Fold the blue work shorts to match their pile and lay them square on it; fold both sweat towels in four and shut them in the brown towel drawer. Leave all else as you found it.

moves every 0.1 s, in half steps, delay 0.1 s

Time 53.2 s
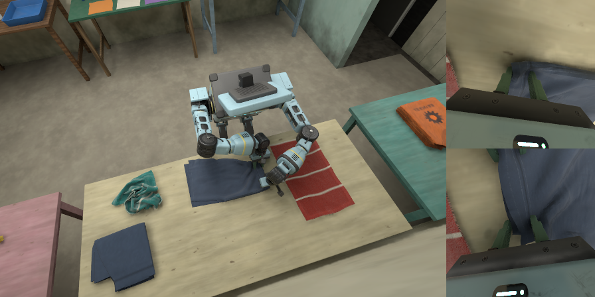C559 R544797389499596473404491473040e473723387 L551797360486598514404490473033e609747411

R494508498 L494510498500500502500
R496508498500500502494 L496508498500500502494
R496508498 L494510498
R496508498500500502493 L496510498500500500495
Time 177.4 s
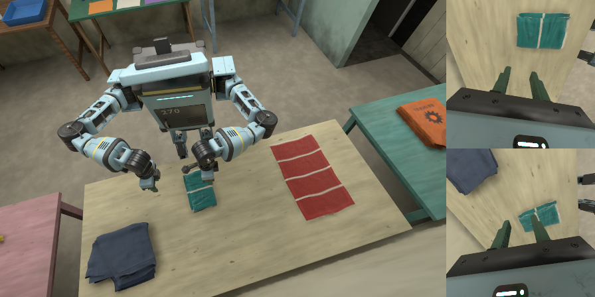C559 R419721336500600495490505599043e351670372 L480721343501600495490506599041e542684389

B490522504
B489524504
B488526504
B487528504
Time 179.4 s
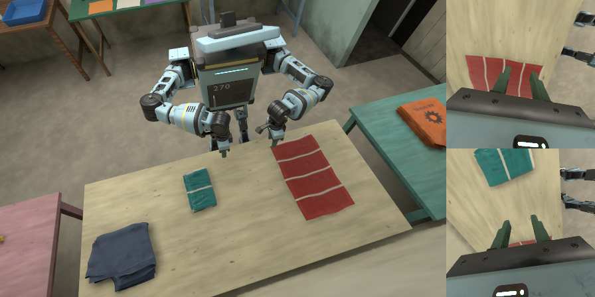C559 R494721377500600495482505598043e423670406 L555721388502600495482506598041e612684439

B482540506
B482540507
B482539507
B482538506
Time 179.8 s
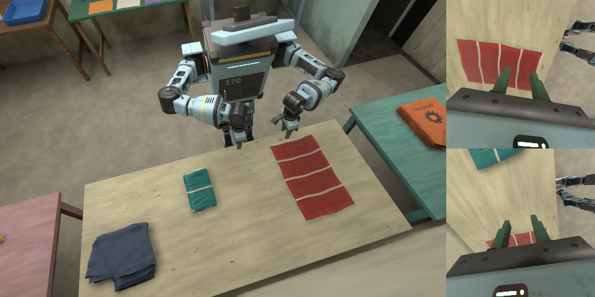C559 R515721389500600495479505598043e445670418 L576721402502600495480506598041e633684455

B482538506
B483537506
B484536506
B484535506
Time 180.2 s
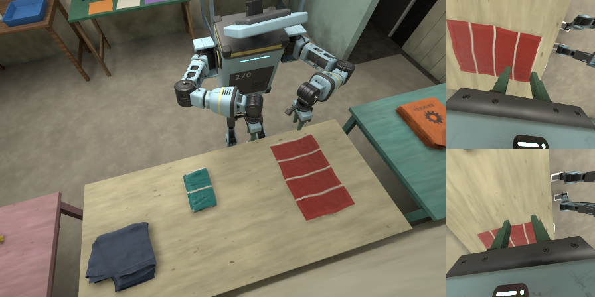C559 R529721399500600495478505597043e457670425 L590721412502600495478506597041e645684465

B484534505
B485532505
B486530505
B487529505
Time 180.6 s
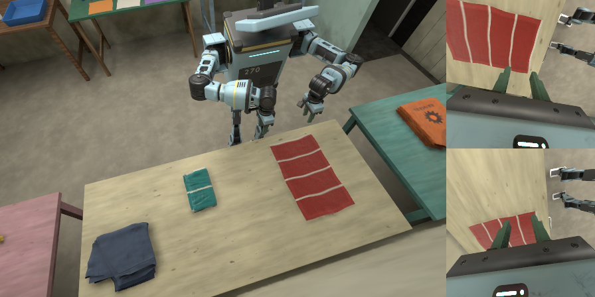C559 R546721410500600495476505597043e475670436 L606721425502600495476506597041e662684479

B488528504
B488527504
B489525504
B490522504
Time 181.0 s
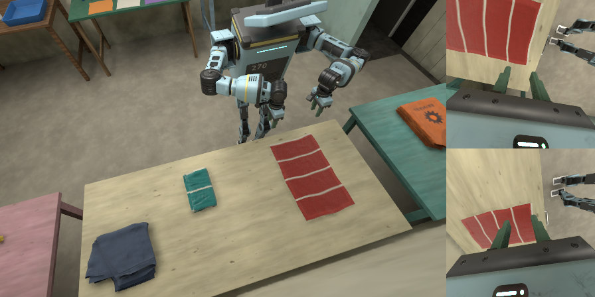C559 R558721418501600495475505597043e486670443 L618721433502600495475506597041e672684488

B490520504
R498500498 B491518503
B492517502
B494515502
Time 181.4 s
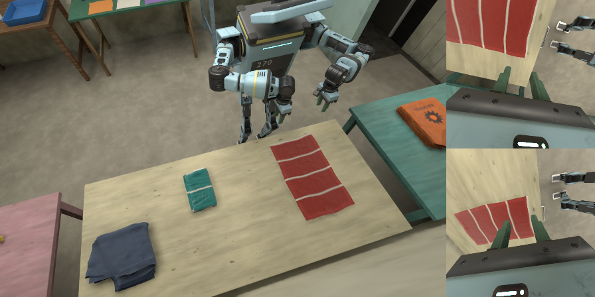C559 R567721424501600495474505596043e494670448 L627721440502600495474506596041e680684495

B495512502
B496510502
B496508501
B497506501
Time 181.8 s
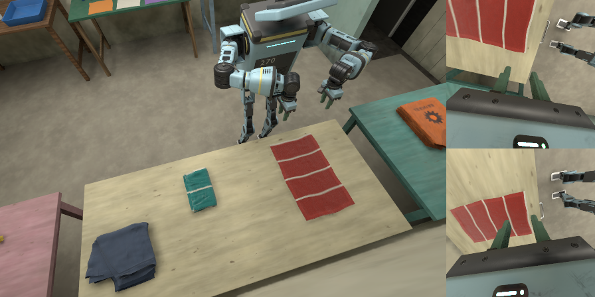C559 R572721427501600495473505596043e498670451 L632721444502600495473506596041e684684499

hold
hold
hold
R498502498 L498502498
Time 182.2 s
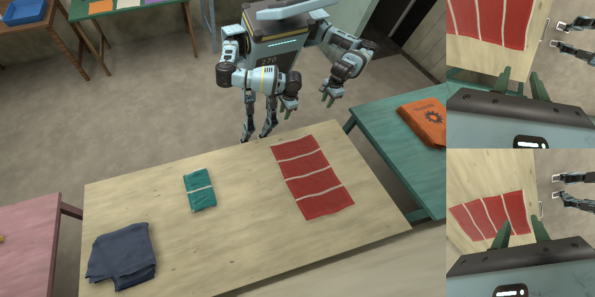C559 R573721428501600495473505596043e499670451 L633721445502600495473506596041e685684500

R500512500e500518494 L500512500e502520494
R502526500502500500500e499540484 L502526500502500500500e503544486
R502540500504500502500e499558476 L502540500504500502500e507562480
R500542498e498564472 L500542498e509570477
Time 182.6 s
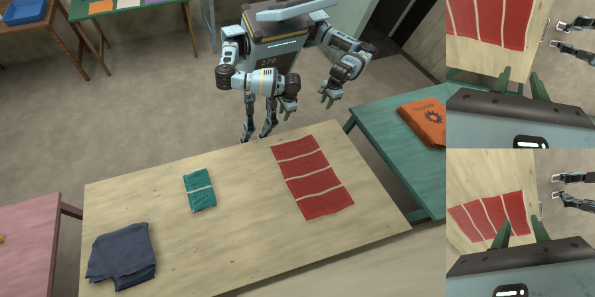C559 R573724428501600496473504596043e499674449 L633724445502600496473505596041e685689498

R500546500500500500500e496570474 L500546500e507574478
R498550500e497574476 L500550502e505576480
R500542500e499564480 L500542500e503566482
R500538502e499558482 L500540500e503558482
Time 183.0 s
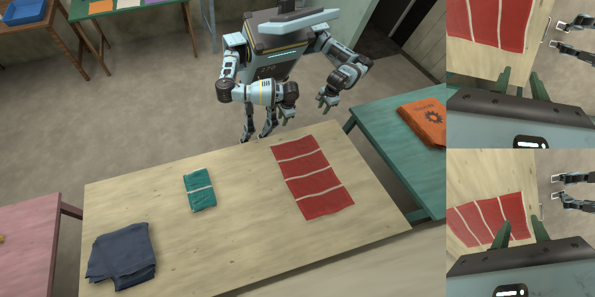C559 R573735428500600497473503596043e498690444 L633735445501600496473504596041e687705494

R500538500e499558484 L500538500e501558484
R500538500e501558486 L500538502e501556486
R500536500e501554488 L498536500e499552486
R500534500e501552490 L500534500e499550488
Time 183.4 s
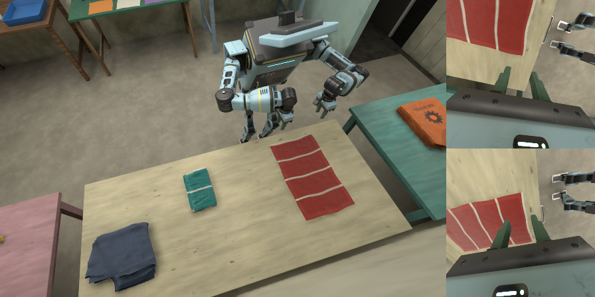C559 R573745428500600497473503596043e499706440 L633745445501600496473504596041e688721490

R500534500e501550490 L500534500e499546490
R500532500e501546492 L500532500e501540492
R500534502e501546492 L500534500e503538492
R500540500e501552492 L500538500e504540494
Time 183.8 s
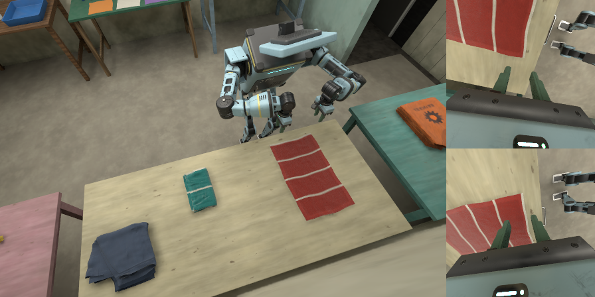C559 R573752428500600497473503596043e499716438 L633752445501600496473504596041e688730488

R500538500498500500500e501552492 L500538500e504538494
R500538500e502552494 L500540500498500500500e504540494
R500540500e502552494 L500542500e504542496
R500538500e502550494 L500538500e502538496
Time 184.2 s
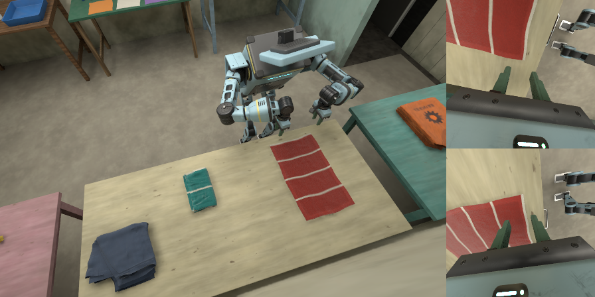C559 R573761428500600496473504596043e499728436 L633761445501600496473505596041e689739487

R500534500e502544494 L500532500e502532494
R500538500e502548494 L500536500e502538494
R500540500e502552494 L500540500e502540494
R500534500e504550494 L500534500e502536494
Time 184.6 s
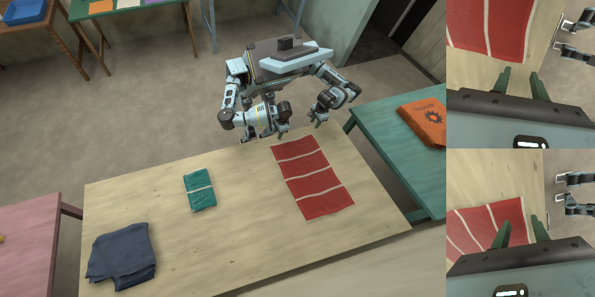C559 R573769428500600496473504596043e500738435 L633769445501600496473505596041e689747486

R500524500e504542494 L500524500498500498500e502528494
R500512500498500498500e504528496 L500512500e500516496
R500502502 L500504500
hold
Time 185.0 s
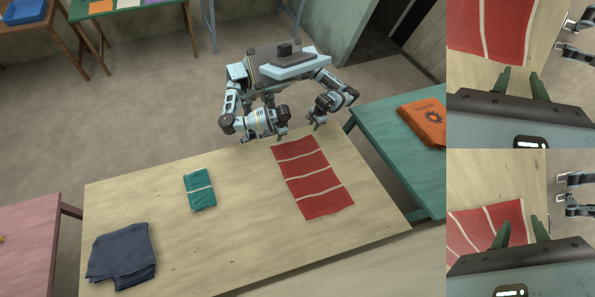C559 R573773428501600495473505596043e500744434 L633773445502600494473506596041e690751485

hold
hold
hold
R500508498 L500506500
